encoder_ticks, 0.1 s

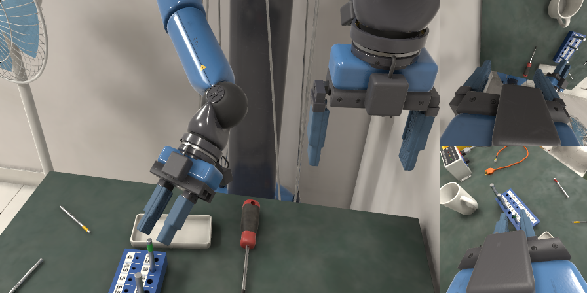R joints -24 8 66 -58 -52 84, 586 -149 110, 71 -41 -57, -50 -87 0, 28. L joints -11 37 74 0 -111 11, 628 111 303, 0 0 -100, 0 -100 0, 94. Torso joints 832. Camera 1050 -17 617, -80 -6 -60, -8 100 0
1771,2139,2794,1385,1460,3001,28,1925,2470,2885,2048,789,2171,94,832

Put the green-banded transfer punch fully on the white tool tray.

1778,2159,2738,1359,1486,3038,17,1924,2469,2888,2048,788,2171,94,832
